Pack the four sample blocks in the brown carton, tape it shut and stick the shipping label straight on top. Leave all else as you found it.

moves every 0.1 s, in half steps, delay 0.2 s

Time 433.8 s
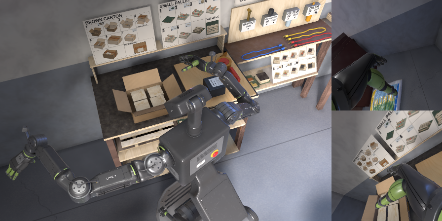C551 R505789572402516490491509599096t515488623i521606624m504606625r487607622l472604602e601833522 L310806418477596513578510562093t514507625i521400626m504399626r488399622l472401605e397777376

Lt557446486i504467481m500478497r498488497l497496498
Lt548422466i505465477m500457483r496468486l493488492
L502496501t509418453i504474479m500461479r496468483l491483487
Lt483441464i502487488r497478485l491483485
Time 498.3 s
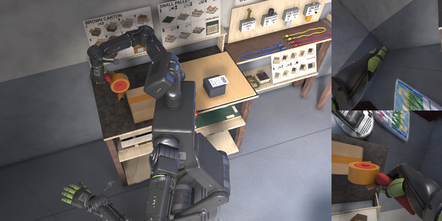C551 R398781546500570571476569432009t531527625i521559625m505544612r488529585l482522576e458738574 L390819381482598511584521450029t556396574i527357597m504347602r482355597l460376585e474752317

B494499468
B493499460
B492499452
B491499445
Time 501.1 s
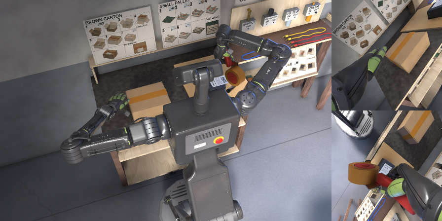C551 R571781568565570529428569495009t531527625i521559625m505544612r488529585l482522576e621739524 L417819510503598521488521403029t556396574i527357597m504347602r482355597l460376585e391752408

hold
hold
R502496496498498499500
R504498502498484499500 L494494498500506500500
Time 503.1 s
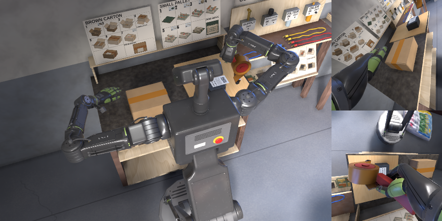C551 R575786580512570570468569435009t531527625i521559625m505544612r488529585l482522576e629744517 L403808513512597519450522416029t556396574i527357597m504347602r482355597l460376585e390756411

R513502525496462494500 L481484503500514500500
R515500526494462493500 L482484501500514500500
R516498529492464492500 L482482501502516501500
R515498530492464492500 L480482500502516501500
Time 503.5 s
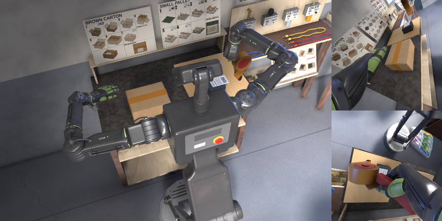C551 R577787585497573568487567427009t531527625i521559625m505544612r488529585l482522576e628744518 L399805514514597518442522422029t556396574i527357597m504347602r482355597l460376585e390761415

R517500531493464491500 L482484501500514500500
R516500533494464489500 L489490500
R518500534494464489500
R516498533494464489500
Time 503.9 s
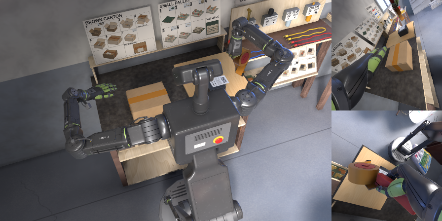C551 R580788592482578560511562422009t531527625i521559625m505544612r488529585l482522576e624744522 L395802514516597517433523429029t556396574i527357597m504347602r482355597l460376585e390765420

R517498531495464487500 L502498496500502500500
R515498530496464485500
R513498530496466483500 L501498498500500500500
R512496529496466483500
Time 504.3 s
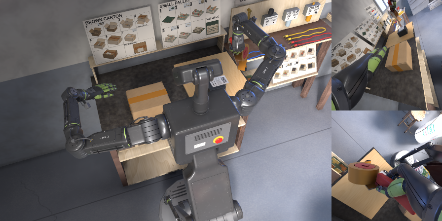C551 R584789600472583548539555426009t531527625i521559625m505544612r488529585l482522576e617743528 L395802514516597516432523430029t556396574i527357597m504347602r482355597l460376585e390765421

R511496526498468484500
R507496514500480489500
R503496503
hold
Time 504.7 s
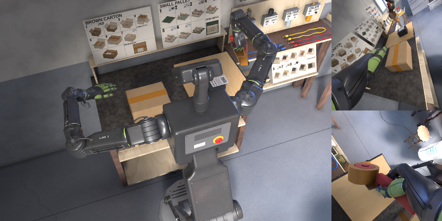C551 R586790606471588537561547436009t531527625i521559625m505544612r488529585l482522576e609741533 L395802515516597516432523430029t556396574i527357597m504347602r482355597l460376585e389765421

L502498496
hold
R501494498503500499500
R503496503502492494500
R507496514500478489500
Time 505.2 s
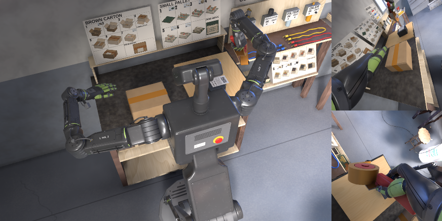C551 R586790606471588537562547437009t531527625i521559625m505544612r488529585l482522576e608741533 L395802514516597516432523430029t556396574i527357597m504347602r482355597l460376585e390765421

R507498518500468485500
R509498519501466483500
R507496518501464483500
R508496517501464483500
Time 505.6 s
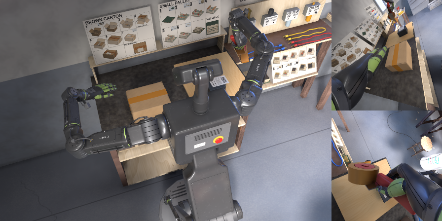C551 R587790609471590532573543446009t531527625i521559625m505544612r488529585l482522576e604741535 L395802514516597516432523430029t556396574i527357597m504347602r482355597l460376585e390765421

R506496516503466482500
R506496516503466482500
R506496516503466484500
R506498516503466484500
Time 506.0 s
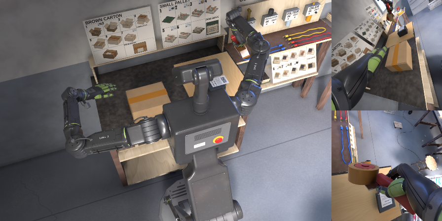C551 R589791613474594524589533468009t531527625i521559625m505544612r488529585l482522576e601740536 L395802514516597516432523430029t556396574i527357597m504347602r482355597l460376585e390765421

R505498513504466484500
R504496510504464486500
R506496511504464486500
R506496511504466486500e505494498
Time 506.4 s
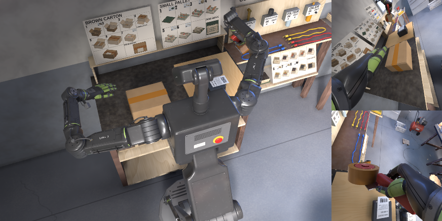C551 R590791617480596518597522492009t531527625i521559625m505544612r488529585l482522576e600740536 L395802514516597516432523430029t556396574i527357597m504347602r482355597l460376585e390765421

R502498510504466486500e509496495
R503496508504464486500e513496495
R503498508503464488500
R503496508505464489500
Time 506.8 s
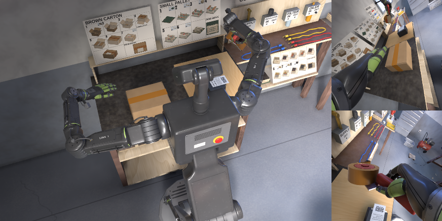C551 R591791619485598514597512519010t531527625i521559625m505543612r488529585l482522576e602740535 L395802514516597516432523430029t556396574i527357597m504347602r482355597l460376585e390765421

R501496507505464489500
R504494506505464489500
R504496506505464489500
R501498507505464489500
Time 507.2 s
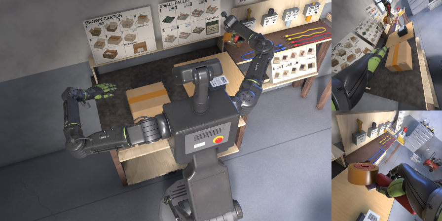C551 R592792621491599511589504545010t531526625i521558625m505543612r488529585l482522576e606739534 L395802514516597516432523430029t556396574i527357597m504347602r482355597l460376585e390765421

R501498507505464489500
R501496507504464491500
R504496506504464491500
R502496505504464491500
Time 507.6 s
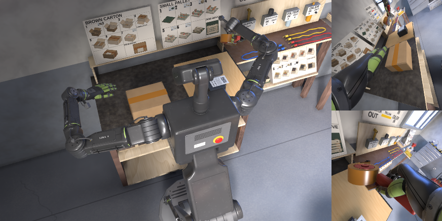C551 R592793623497599510574496568010t530526625i521558625m505543612r488528584l482522576e610740532 L395802514516597516432523430029t556396574i527357597m504347602r482355597l460376585e390765421

R504498506505464489500
R501496507505464489500
R502496505503472493500
hold
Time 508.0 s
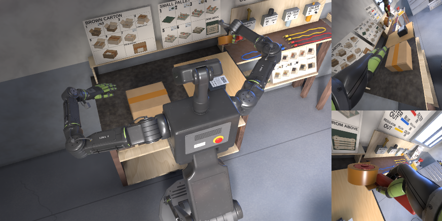C551 R593793625502599511552490585010t530526626i521558625m505543612r488529584l482522576e614741530 L395802514516597516432523430029t556396574i527357597m504347602r482355597l460376585e390765421

hold
R499494497503500503500
hold
R502494496501500503500
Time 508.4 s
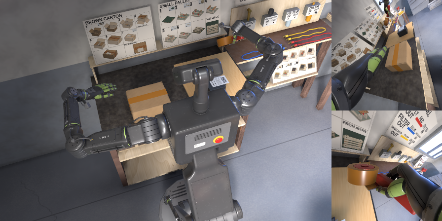C551 R593793626505599511541488591010t530526626i521558625m505543612r488528584l482522576e615741529 L395802514516597516432523430029t556396574i527357597m504347602r482355597l460376585e390765421

hold
hold
R499498497 L501502498
R499510497e495510502 L501512498e501518503
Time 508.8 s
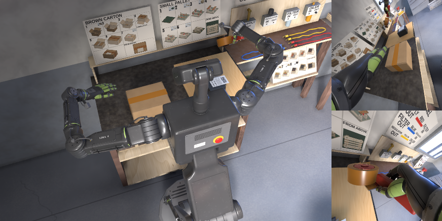C551 R593793626504599511540488591010t530526626i521558625m505543612r488528584l482522576e615741529 L395802514516597516432523430029t556396574i527357597m504347602r482355597l460376585e390765421

R499524497e495526502 L502528496e499534502
R502538496e497544501 L500540496e499548502
R502544496e499550502 L500548496e501552503
R502550496e498552504 L501554498e501552503
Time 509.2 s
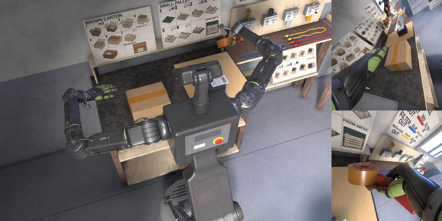C551 R593797626504599511541488591010t530526626i521558625m505543612r488528584l482522576e615744529 L395805514516597516432523430029t556396574i527357597m504347602r482355597l460376585e389768421

R499546497e497548503 L501550498e501550503
R499544497e497548503 L501546498e501548503
R499538497e497546501 L501542498e501548503
R501538498e499546502 L501540498e501548503
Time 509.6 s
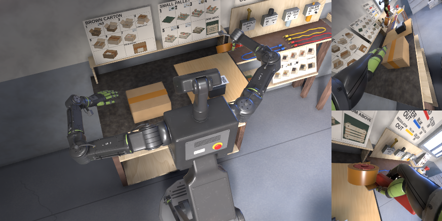C551 R593808626504599511541488591010t530526626i521558625m505543612r488528584l482522576e615754529 L395817514516597516432523430029t556396574i527357597m504347602r482355597l460376585e390779421

R501536498e499542502 L502538496e501544503
R501530498e499538502 L501532498e499538502
R501514498e498528499 L501518498e499530502
Re500514500
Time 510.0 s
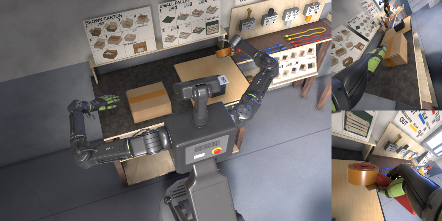C551 R593817626504599511541488591010t530526626i521558625m505543612r488528584l482522576e615764529 L395825514516597516432523430029t556396574i527357597m504347602r482355597l460376585e390789421

hold
hold
hold
hold
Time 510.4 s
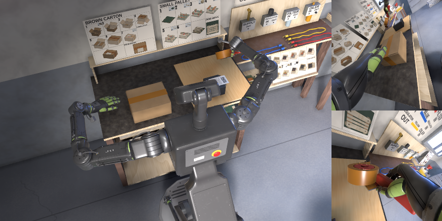C551 R593820626504599511541488591010t530526626i521558625m505543612r488528584l482522576e615768529 L395828514516597516432523430029t556396574i527357597m504347602r482355597l460376585e389792421

R494508519503500503500
R490520544
R487528555504502502500
R489528552
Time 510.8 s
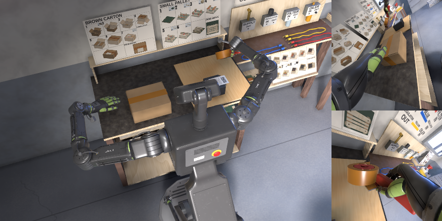C551 R593821628503599512541488591010t530526626i521558625m505543612r488528584l482522576e613768530 L395829514516597516432523430029t556396574i527357597m504347602r482355597l460376585e389792421

R492526534504502502500
R498524514
R503524497506500502500
R506526485507500503500
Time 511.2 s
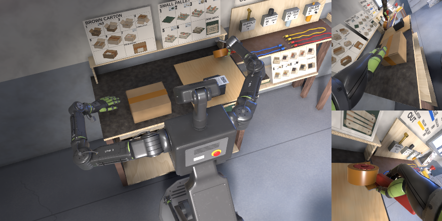C551 R590827638503599512541488590010t530526626i521558625m505543612r488528584l482522576e601773537 L395829515516597516432523430029t556396574i527357597m504347602r482355597l460376585e389792421

R510530476507500505500
R511534474505500504500
R511538474504500502500
R509540473502500501500
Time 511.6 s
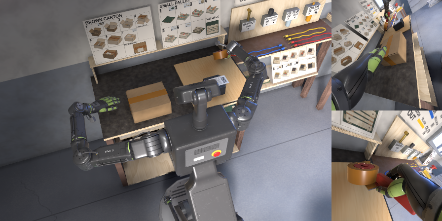C551 R591833637501599517542484589009t531527625i522558625m505543612r488529585l482522576e605775535 L395829514516597516432523430029t556396574i527357597m504347602r482355597l460376585e389792421

R512540472499500502500t483526493
R512540472499502502500i499482493
R511542474497502501500t482524493i498481492
R510542476497500501500
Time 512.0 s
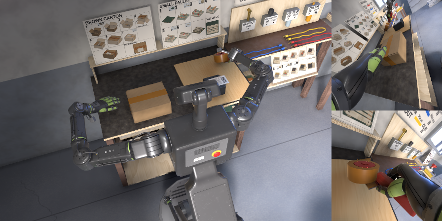C551 R592840632499597524542479588008t531529625i522559625m505544612r488529585l481522577e612777531 L395829514516597516432523430029t556396574i527357597m504347602r482355597l460376585e389792421

R509542478497500501500 L501498498
R510540482497502501500
R509540484498502499500
R509546484496500498500
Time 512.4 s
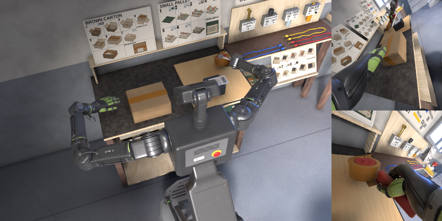C551 R594847628497596528542475587003t531532624i520559625m505541611r487530586l480522578e617781528 L395829514516597516432523430029t556396574i527357597m504347602r482355597l460376585e389792421

R511550485494500499500
R511552485494502499500t482520494
R509554484492502499500
R509554484488502497500i499479492
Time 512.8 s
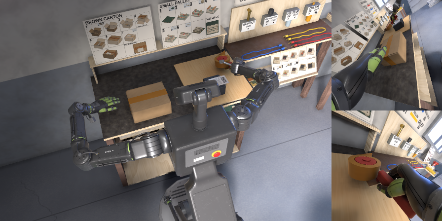C551 R594853626495593535543470585004t531532624i520560625m505541612r487529587l480522580e619784527 L394829514516597516432523430029t556396574i527357597m504347602r482355597l460376585e389792421

R507546488
R508536491
hold
hold
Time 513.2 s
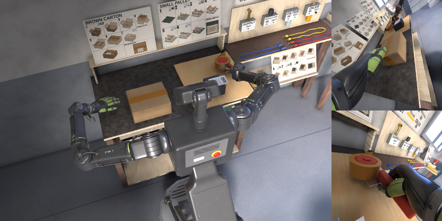C551 R594858625492591541544466583004t531533624i519562626m505542612r487529588l479522581e620788525 L394829514516597516432523430029t556396574i527357597m504347602r482355597l460376585e389792421

R506520496486500492500t484500501i501495499m499511512r503505512l504509510
R501518498492500494500i502499500m499513513r501533533l493534528
R502518501m499510510l493533526
R498512499487502499500m500500503
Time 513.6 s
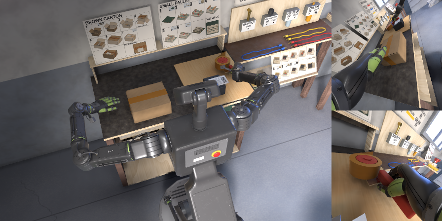C551 R594859624490590542545466583006t531532624i519563626m505544615r487530590l479523583e621789525 L394829514516597516432523430029t556396574i527357597m504347602r482355597l460376585e389792421

R502512494490502498500t496505499i500495499m500501501r499506503l498506502
Rt498507498i500492498m500501500
Rt499510497i499489497m500500499
Rt499511497i499488497r500498499
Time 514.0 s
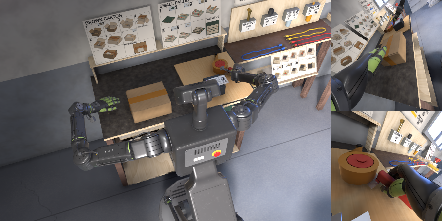C551 R594862624492592539544468584010t519534625i521565626m504552625r488562622l472556609e619790526 L394829514516597516432523430029t556396574i527357597m504347602r482355597l460376585e389792421

R504506500498502499500
R503504499498512499500t498507498i500490497
R501502498498522499500e478498517
R499502497498526499500
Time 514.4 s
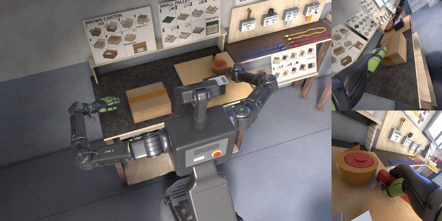C551 R594863624493592538545469584005t519538623i520563626m504553624r488560621l472556609e619790526 L395829514516597516432523430029t556396574i527357597m504347602r482355597l460376585e389792421

R499500497500528500500
R499500497500530500500t501505499
R499498497500526500500
R499498497500516500500t502505498m500499499
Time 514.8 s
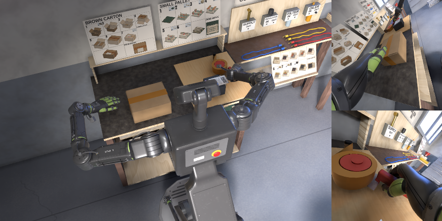C551 R594863624500593538559469575002t518540623i521560625m504553624r488560621l472556609e614790529 L394829514516597516432523430029t556396574i527357597m504347602r482355597l460376585e389792421

hold
Rt503506499
hold
R501500498498500499500t502504499i500496499
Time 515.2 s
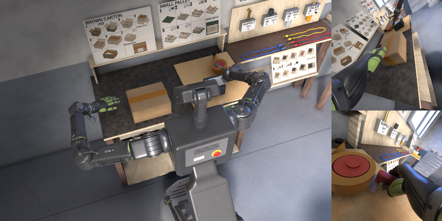C551 R593863624505593537568470567000t518540623i521558625m504552624r488560621l473556609e611790531 L395829514516597516432523430029t556396574i527357597m504347602r482355597l460376585e389792421

R500498500t501501499i500499500
R502494501498502499500t500498499i500501500m500501500r500501500l500501500
R499490506488506503500t500496500i500503500m500504500r500504500l500503500
R498488510476510505500t500495500i500505500m500506500r500506500
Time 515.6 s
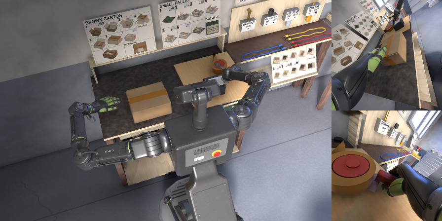C551 R594863624505593536568470567000t518540623i521558625m504552624r488560621l473556609e610790531 L395829514516597516432523430029t556396574i527357597m504347602r482355597l460376585e389792421

R495484511469510506500t499481501i500517500m500521501r500515501l500520500
R495484511466512507500t498473500i500519500r500518501l500523500
R498484510466512507500t497473499m500515501r500513500
R496486509469510506500t498489500i500506500m500510501l500510499
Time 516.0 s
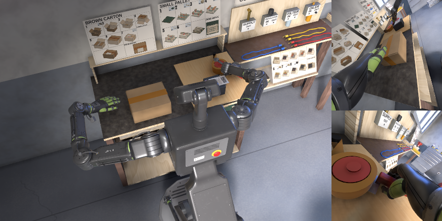C551 R593861625504598522572482567018t517530624i521566625m504561624r488568621l472563610e605789534 L395829514516597516432523430029t556396574i527357597m504347602r482355597l460376585e389792421

R498492504481506505500t499501501l500504500
Rt500506501l500501500
hold
hold
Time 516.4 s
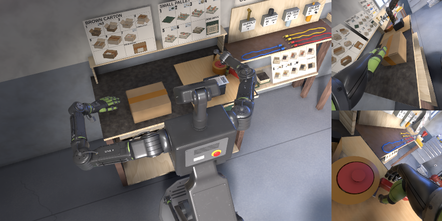C551 R592859627500600500578500563056t515509624i521580625m504579625r488580621l472583609e593789539 L394829514516597516432523430029t556396574i527357597m504347602r482355597l460376585e389792421

hold
hold
hold
R503498497
hold
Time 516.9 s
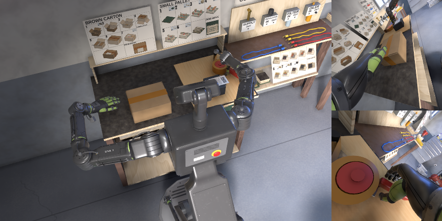C551 R592859627500600500578500563052t515513624i521580625m504580625r488581621l472583609e593789539 L394829514516597516432523430029t556396574i527357597m504347602r482355597l460376585e389792421

hold
hold
R503498499500498500500t500505500i500495500m500495500r500495500l500495500
R505500498500494500500
Rt500505500i500495500m500495500r500495500l500495500
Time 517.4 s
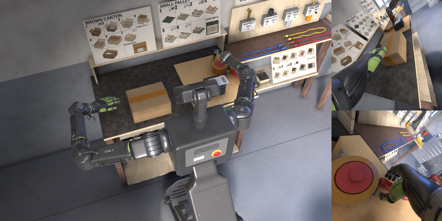C551 R593859626500600500578500563052t515513624i521580625m504580625r488581621l472583609e594789539 L395829514516597516432523430029t556396574i527357597m504347602r482355597l460376585e389792421

Rt500504500i500496500m500495500r500495500l500495500
Rt500504500i500496500m500495500l500495500
Rt500504500i500496500m500495500r500496500l500495500
Rt500504500i500496500m500495500r500496500l500495500
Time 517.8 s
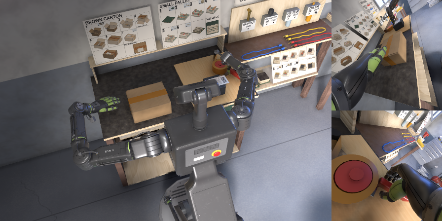C551 R593859626500600500576500565040t515519624i521574625m504574625r488574621l472576609e595789538 L395829514516597516432523430029t556396574i527357597m504347602r482355597l460376585e389792421

Rt500504500i500496500m500495500r500496500l500495500
Rt500504500i500496500m500495500r500496500l500495500
Rt500505500i500496500m500495500r500496500l500495500
Rt500505500i500496500m500495500r500496500l500495500
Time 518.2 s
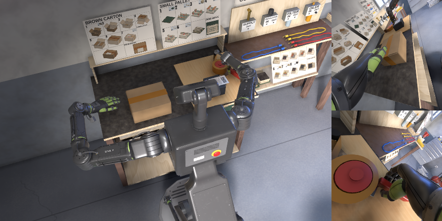C551 R593859626500600500576500565029t515523624i521568625m504567625r488569621l472569609e595789538 L394829514516597516432523430029t556396574i527357597m504347602r482355597l460376585e389792421

Rt499500500i500496500m500495500r500496500l500495500
Rt500499500i500496500m500495500r500496500l500495500
Ri500496500m500500499r500496500l500495500
R502496496500506500500i500496500m500501499r500496500l500495500
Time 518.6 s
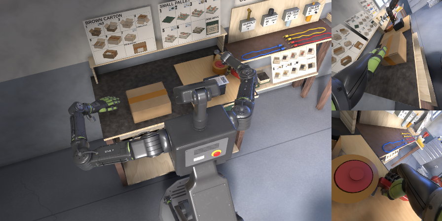C551 R593859626500600500576500565021t515527625i521563625m504562626r488564621l472563609e595789538 L394829514516597516432523430029t556396574i527357597m504347602r482355597l460376585e389792421

R501494492500518500500i500496500r500496500l500495500
R502494490500524500500i500495500r500496500l501500500
R502496490500526500500i500495500r500495500
R504498491500526500500i500495500r499500500
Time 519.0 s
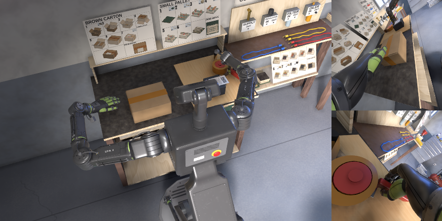C551 R593859626500600500580500560022t515524625i521559625m504561625r488559621l472558610e594789539 L395829514516597516432523430029t556396574i527357597m504347602r482355597l460376585e389792421

R502498490500526500500i500494500
R503500488500526500500t502519496i500494498m500497499r500497499l499499500
R503500488500526500500t504536488i499486493m500493497r501495498
R504500491498518499500t507550477i498479488m500489495r501493497l500497499
